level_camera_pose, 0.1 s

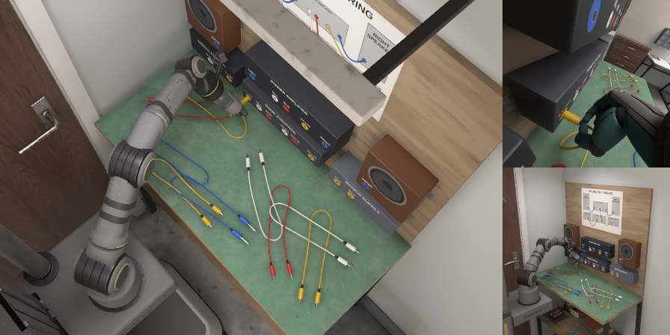R -33 1479 798, 22 91 35, 63 14 -76, 0, tips 14 30 90, 16 44 91, 6 37 55. Base. Camera 1593, 0 92 39, 100 0 0
R492870450522591535563514424000t500500500i500500500m500500500 B500500500

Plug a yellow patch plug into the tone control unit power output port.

R492870449522591535564514424010t500492500i498513501m500499505
